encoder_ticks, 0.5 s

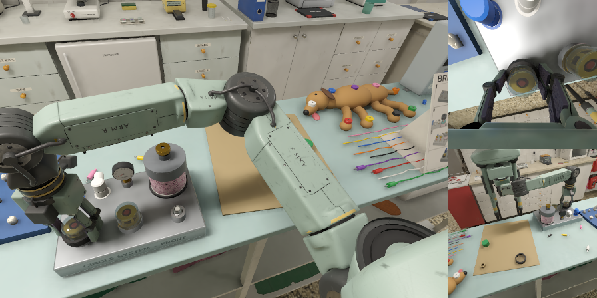R joints -10 110 -88 92 -70 92 117, 512 450 72, 0 0 -100, -25 -97 0, 59. Torso joints 617. Base. Camera 192 255 558, 68 -24 -69, -28 -96 5
1937,3296,1047,3090,1249,3091,3374,59,617,0,0,2048

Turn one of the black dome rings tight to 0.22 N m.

1938,3291,1053,3089,1246,3095,3398,48,616,0,0,2048
